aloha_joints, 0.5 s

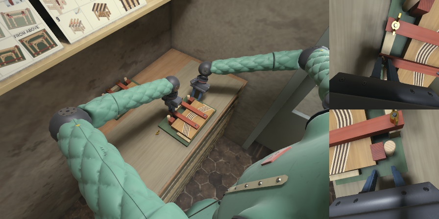R joints 39 64 -64 101 86 -65 -70, 654 -384 45, -6 37 -93, 99 16 0, 40. L joints 80 8 -109 91 78 -70 8, 668 -185 90, 0 0 -100, -98 -19 0, 14. Torso joints 901. Base. Camera 199 224 914, 48 -36 -80, -66 -75 -5
[1.393, 0.136, -1.910, 1.590, 1.367, -1.217, 0.138, 0.13, 0.683, 1.109, -1.110, 1.770, 1.507, -1.141, -1.226, 0.36, 0.901, 0.000, 0.000, 0.000]

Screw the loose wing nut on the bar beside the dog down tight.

[1.405, 0.131, -1.923, 1.590, 1.379, -1.206, -0.142, 0.00, 0.678, 1.103, -1.116, 1.762, 1.497, -1.134, -1.227, 0.36, 0.899, 0.000, 0.000, 0.000]
